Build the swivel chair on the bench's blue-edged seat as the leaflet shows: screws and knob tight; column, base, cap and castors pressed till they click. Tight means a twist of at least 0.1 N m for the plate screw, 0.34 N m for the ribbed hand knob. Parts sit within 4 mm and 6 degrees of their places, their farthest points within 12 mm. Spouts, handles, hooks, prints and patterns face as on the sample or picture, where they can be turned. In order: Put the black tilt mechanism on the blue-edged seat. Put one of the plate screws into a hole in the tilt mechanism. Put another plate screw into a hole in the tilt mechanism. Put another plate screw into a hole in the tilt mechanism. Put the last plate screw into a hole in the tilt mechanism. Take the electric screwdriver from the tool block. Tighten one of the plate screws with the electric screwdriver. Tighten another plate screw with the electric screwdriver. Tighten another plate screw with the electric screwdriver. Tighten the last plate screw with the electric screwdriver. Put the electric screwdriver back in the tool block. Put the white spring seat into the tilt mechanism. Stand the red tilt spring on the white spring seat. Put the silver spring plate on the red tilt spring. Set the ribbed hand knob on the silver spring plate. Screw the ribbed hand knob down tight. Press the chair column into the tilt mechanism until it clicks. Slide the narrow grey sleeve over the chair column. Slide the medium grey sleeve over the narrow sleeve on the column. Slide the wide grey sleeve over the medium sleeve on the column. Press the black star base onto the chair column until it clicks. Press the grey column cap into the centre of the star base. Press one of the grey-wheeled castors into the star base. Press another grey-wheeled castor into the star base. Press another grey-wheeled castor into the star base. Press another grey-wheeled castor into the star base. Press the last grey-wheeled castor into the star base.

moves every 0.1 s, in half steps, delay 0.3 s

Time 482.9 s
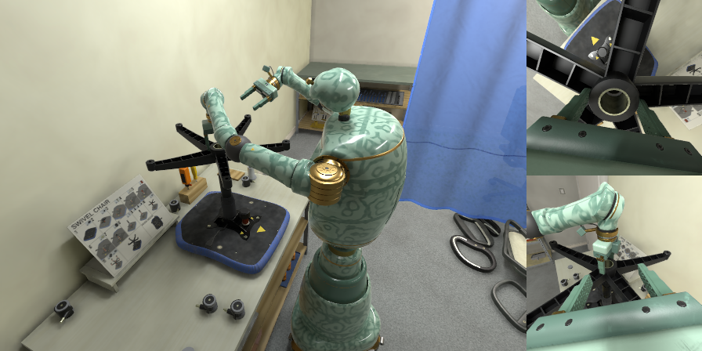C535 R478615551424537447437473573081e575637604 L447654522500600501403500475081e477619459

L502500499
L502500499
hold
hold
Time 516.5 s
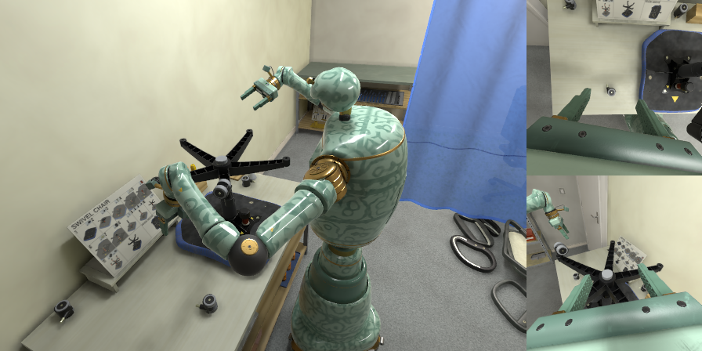C535 R479615551424537448437473573081e575636604 L423664413474596514552502585080e488634359

L464524470488462507500
L488510491495486503500
hold
hold
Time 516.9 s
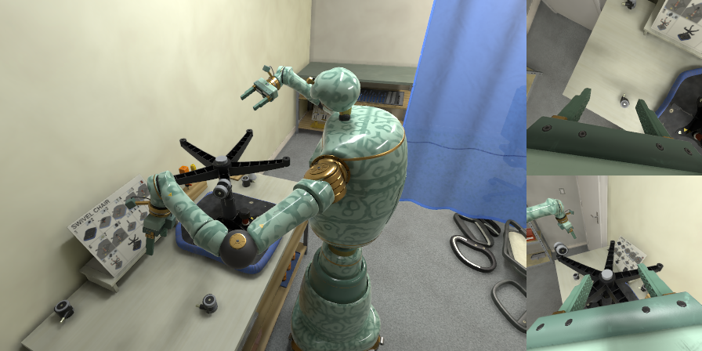C535 R479615551424537448437473573081e575636604 L409673402470594486507517598080e482637367

hold
hold
L502500499
L502500499
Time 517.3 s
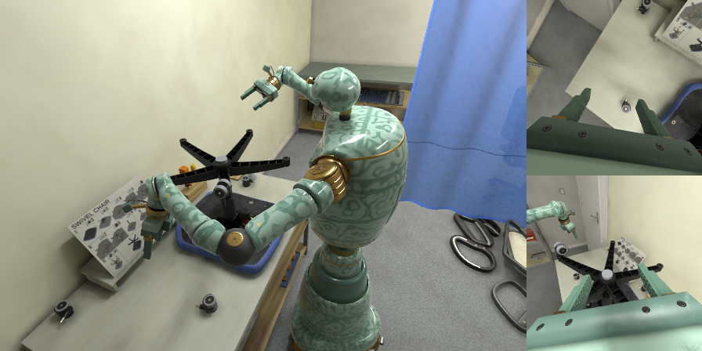C535 R479615551424537448437473573081e575636604 L408674401470594482501519598080e481638368

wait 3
B499502499
B497504497
B496505495
B495507494
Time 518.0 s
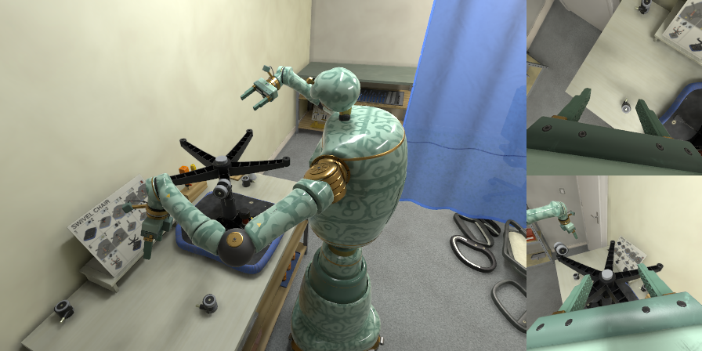C535 R479615551424537448437473573081e575636604 L408674401470594482501519598080e481638368

B493509493
B492511491
B491512489
B490514488
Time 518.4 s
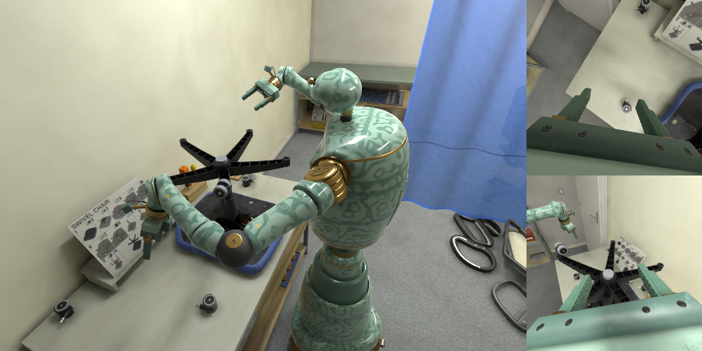C535 R480615550423537448438473573081e577636601 L408674400470594482502519598080e480638367

B488516487
B487518485
B485519484
B484521483
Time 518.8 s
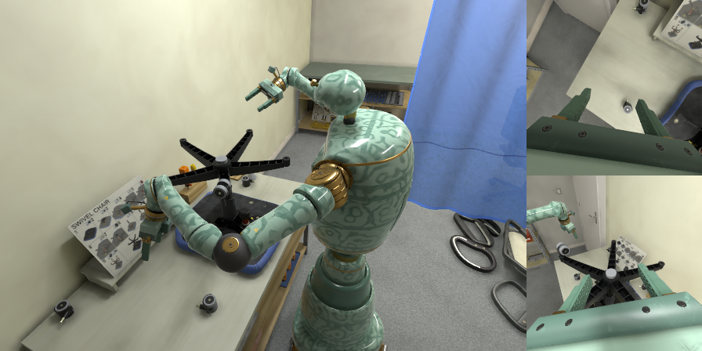C535 R484615546421537451440473575081e583636595 L407674399469594483505519598080e479638364

B483522481
B483524479
B482526478
B480527478
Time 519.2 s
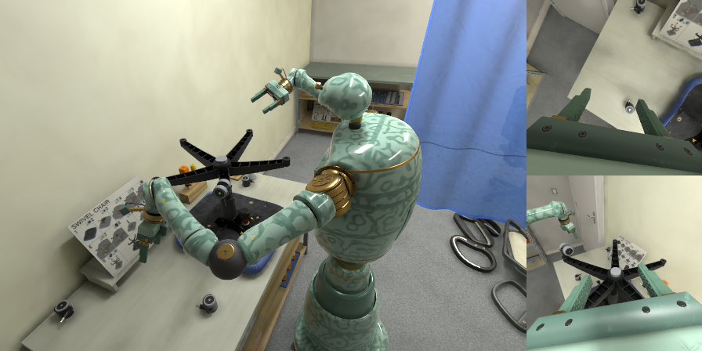C535 R491615541419537455444473578081e591636585 L407674397469594485510519598080e477638358

B479529477
B478530475
B477532473
B476533472
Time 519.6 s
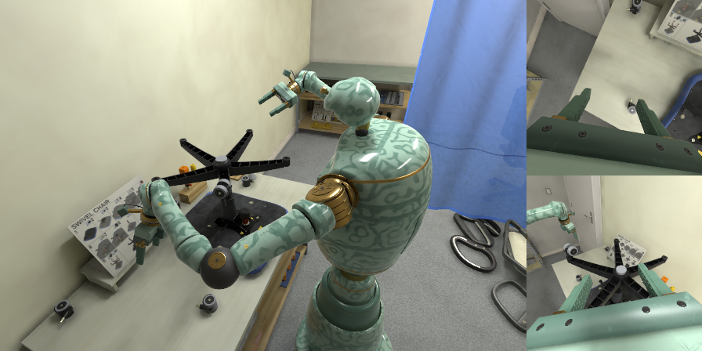C535 R498615533416537460449473582081e602636571 L405674395468594487516519597080e473638352

B476534472
B475535471
B473536470
B473537469
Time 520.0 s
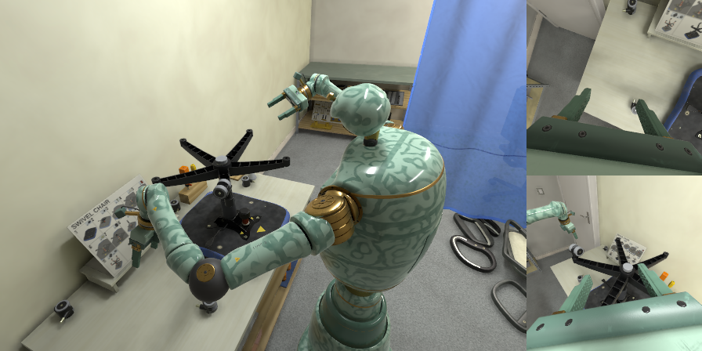C535 R508615523413537467455473585081e614636552 L404674393467594489524519595080e468638344

B472539468
B472540467
B471540467
B471541466
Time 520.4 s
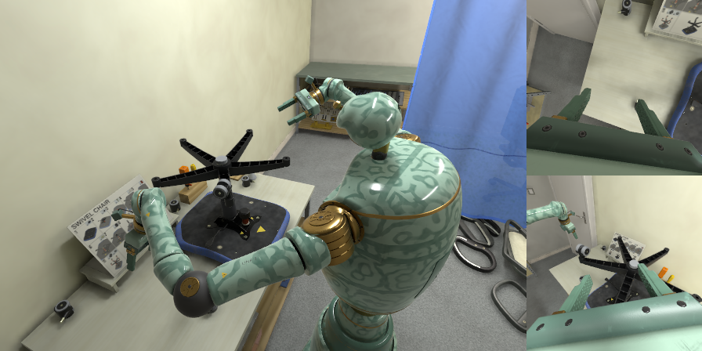C535 R517615510411537474463473589081e625636530 L402674390466594492532519593080e462638336

B470542465
B470543465
B469543465
B469543464
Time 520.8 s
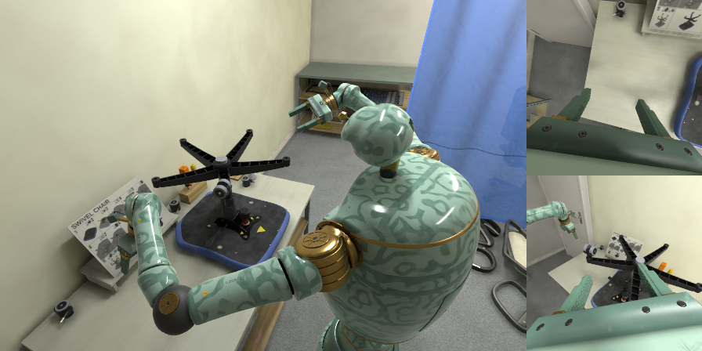C535 R526615495409537483472473592081e635636504 L400674387465594496541519589080e454638328

B469544463
B469545463
B468545463
B468544464
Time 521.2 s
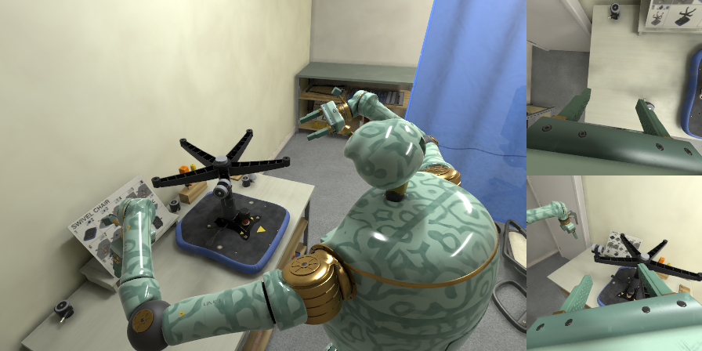C535 R534615479408537493482473595081e644636476 L397674384465594499550519584080e444638319

B468545463
B468545463
B468545463
B468545463
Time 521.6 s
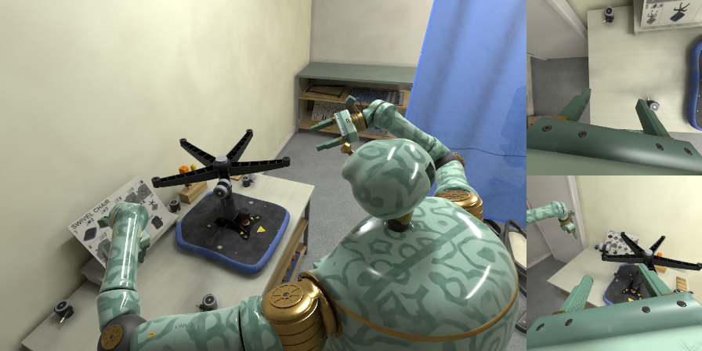C535 R540615460407537503493473596081e649636446 L394674382465594503559519578080e433638312

B468545463
B469544463
B469544464
B469544464
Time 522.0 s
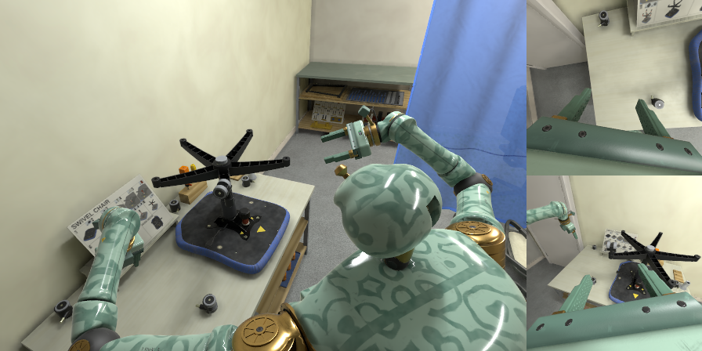C535 R544615441408537514503473596081e651636415 L390674379466594507567519571080e422638306

B469543464
B470542464
B471541466
B471541467
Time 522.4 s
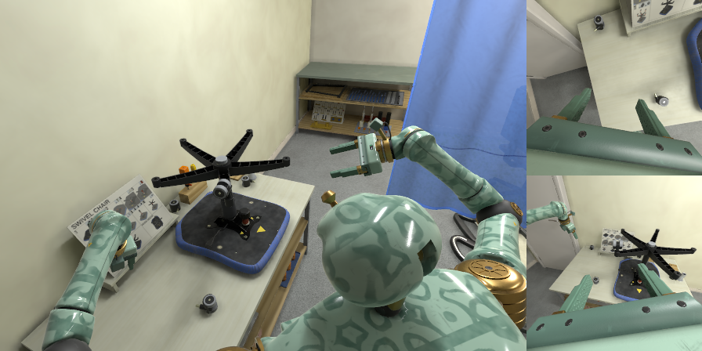C535 R546615423410537523514473595081e649636384 L386674378467594511575519563080e410638301

B471541467
B472540467
B472538468
B473537469
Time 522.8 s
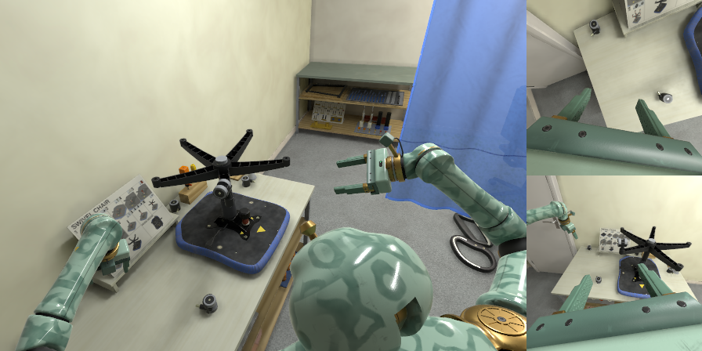C535 R547615405413537533524473593081e645636356 L383674377468594514581519555080e398638298

B474536470
B475536470
B475534471
B476533473
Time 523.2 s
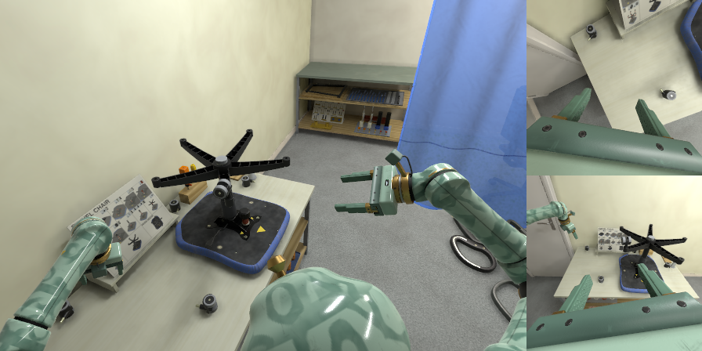C535 R545615388417537541532473591081e638636330 L379674376469594517586519547080e387638296

B477531474
B478530475
B479529476
B480528477
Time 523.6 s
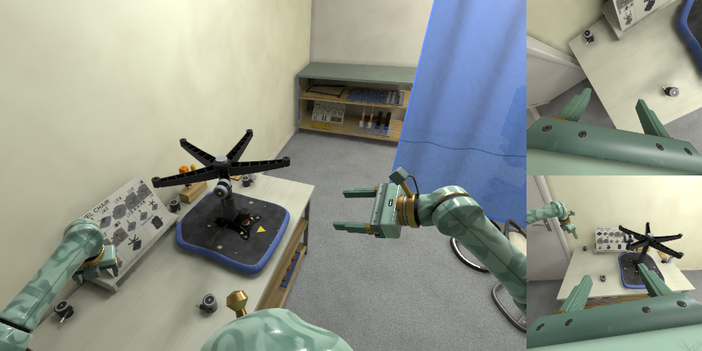C535 R542615373421537548540473588081e630636307 L376674375471594520590519540080e377638295

B481526478
B482524480
B484523482
B485521482
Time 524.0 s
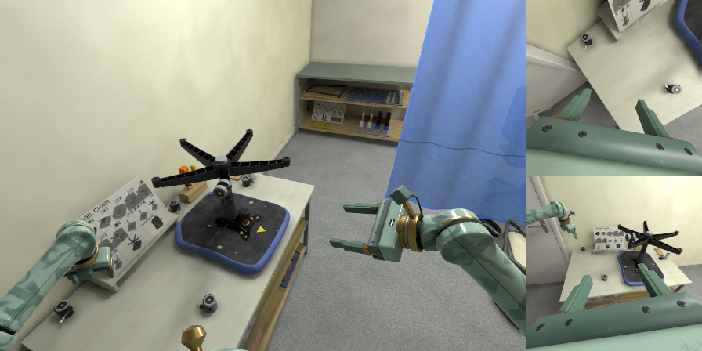C535 R539615361424537554546473584081e622636289 L373674375473594522592519533080e368638295

B486519483
B487518485
B488516487
B489514488
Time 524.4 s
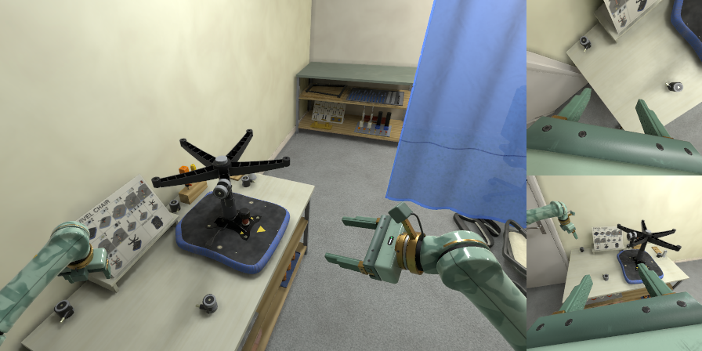C535 R536615351427537558551473582081e614636275 L371674375474594523594519528080e362638296

B490512490
B492511491
B493509493
L500500500 B495507494
